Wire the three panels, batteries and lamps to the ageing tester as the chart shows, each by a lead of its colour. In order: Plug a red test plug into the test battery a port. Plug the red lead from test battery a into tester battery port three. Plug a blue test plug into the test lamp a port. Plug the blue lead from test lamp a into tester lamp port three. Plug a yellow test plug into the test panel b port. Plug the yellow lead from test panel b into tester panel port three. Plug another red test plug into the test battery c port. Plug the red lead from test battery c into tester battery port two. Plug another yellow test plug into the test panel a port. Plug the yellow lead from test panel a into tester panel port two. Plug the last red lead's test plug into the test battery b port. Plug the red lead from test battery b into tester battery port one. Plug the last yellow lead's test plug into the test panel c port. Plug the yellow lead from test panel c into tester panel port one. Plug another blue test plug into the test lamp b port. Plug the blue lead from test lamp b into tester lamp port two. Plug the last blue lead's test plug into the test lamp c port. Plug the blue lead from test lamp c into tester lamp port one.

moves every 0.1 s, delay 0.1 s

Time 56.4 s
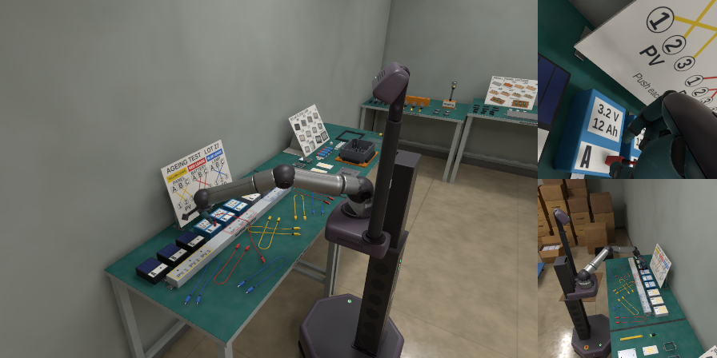C528 R426734593533591523438502579013t515527624i515566625m506544574r490540567l478540559e513656556

R511453493495491507500
R524467491492485510500
R533481488489481512500
R541492486487478513500
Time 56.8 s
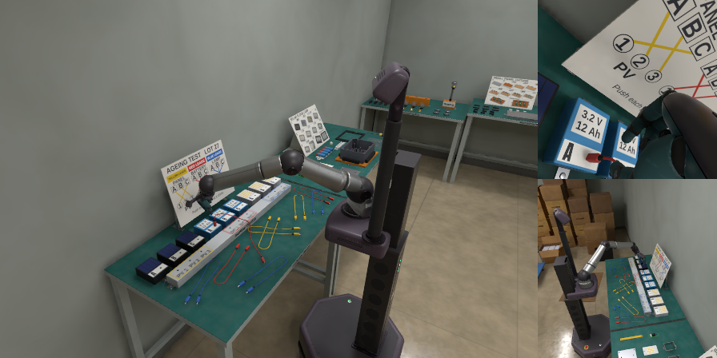C528 R429719590523595520430502571013t515527624i515566625m506544574r490540567l479539560e520641555

R551496481483474514500
R561499476480471514500
R561499475480473513500
R554499476482476511500
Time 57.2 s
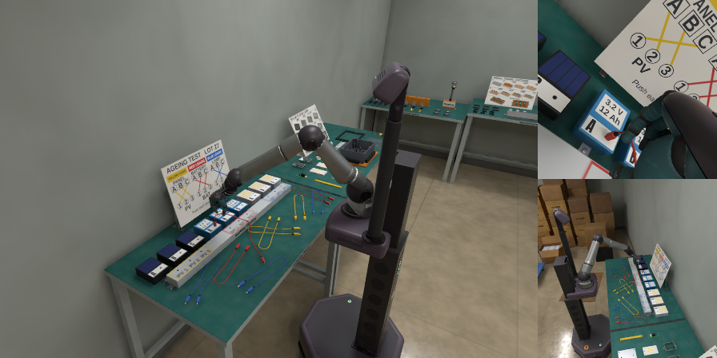C528 R444718584506600505412503547013t515527624i515566625m506544574r490540567l479539560e537617559

R545499479484479508500
R540500481484481506500e533483563
R537500483485482505500
R534500484486483504500
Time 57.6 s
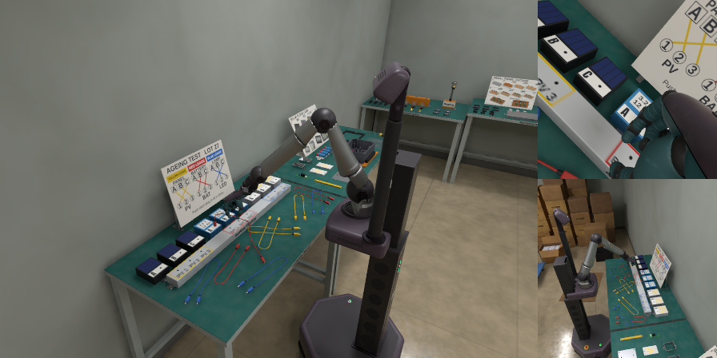C528 R459718577498599486403502524013t515527624i515566625m506544574r490540567l479539560e550606577

R532499485486484503500
R531500485486484502500e525513576
R535505482483482502500e524527586
R540512478480478501500e522544596
